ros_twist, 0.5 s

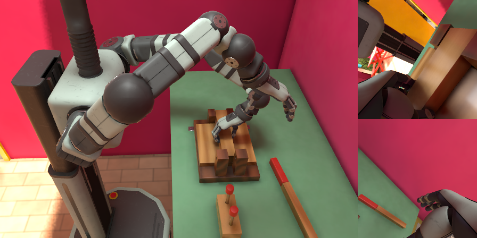R 545 -139 382, 0 0 -100, 100 0 0, 81, tips 13 -10 103, 18 89 104, 3 89 105, -11 90 102. L 478 55 73, 3 -12 -99, 100 8 2, 39, tips 13 -15 105, 18 -67 105, 4 -67 105, -11 -67 102. Base. Camera 365 -706 892, -5 72 -70, 100 7 -1

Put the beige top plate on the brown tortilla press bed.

right_twist: {linear: {x: 0.063, y: -0.006, z: -0.124}, angular: {x: 0.07, y: 0.02, z: 0.10}}
right_gripper: {position: 0.061}
right_thumb: {thumb_x: 0.000, thumb_y: 0.027, thumb_z: 0.002}
right_index: {index_x: 0.000, index_y: -0.027, index_z: 0.002}
right_middle: {middle_x: 0.000, middle_y: -0.028, middle_z: 0.000}
right_ring: {ring_x: 0.000, ring_y: -0.027, ring_z: 0.000}
left_twist: {linear: {x: 0.000, y: 0.000, z: -0.006}, angular: {x: 0.00, y: 0.00, z: 0.00}}
left_gripper: {position: 0.041}
left_thumb: {thumb_x: -0.002, thumb_y: 0.072, thumb_z: 0.026}
left_index: {index_x: 0.002, index_y: -0.042, index_z: 0.008}
left_middle: {middle_x: 0.000, middle_y: -0.025, middle_z: 0.005}
left_ring: {ring_x: -0.001, ring_y: -0.014, ring_z: 0.001}
cmd_vel: {linear: {x: 0.000, y: 0.000}, angular: {z: 0.000}}
